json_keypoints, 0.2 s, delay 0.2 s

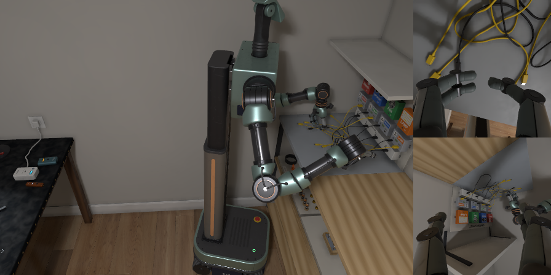R 476 -172 286, 29 76 -58, -93 36 0, 126, tips 0 -75 146, 12 74 147, -12 74 147. L 408 305 58, 8 6 -99, 51 -86 -1, 18, tips 0 18 130, 12 -17 130, -12 -17 131. Base. Camera 107 -1268 1096, -17 78 -60, 98 21 0
{"right": {"points": [441.1, -263.5, 355.9, 544.6, -198.5, 286.7, 408.3, -146.0, 286.2], "thumb": [0.0, -74.9, 145.6], "index": [11.5, 73.7, 146.7], "middle": [-11.5, 73.7, 146.7]}, "left": {"points": [397.4, 297.7, 177.5, 417.3, 288.7, 58.0, 397.7, 321.6, 58.4], "thumb": [0.0, 18.2, 129.5], "index": [11.5, -17.0, 130.2], "middle": [-11.5, -17.4, 130.5]}, "base": [0.0, 0.0, 0.000]}

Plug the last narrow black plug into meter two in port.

{"right": {"points": [440.2, -266.3, 355.6, 543.9, -201.3, 286.5, 407.6, -148.7, 286.0], "index": [11.5, 73.6, 146.8], "middle": [-11.5, 73.6, 146.8]}, "left": {"points": [397.0, 295.1, 178.7, 416.9, 286.4, 59.1, 397.3, 319.4, 59.6], "thumb": [0.0, 18.9, 129.4], "middle": [-11.5, -17.1, 130.4]}, "base": [-10.1, 40.5, 0.070]}
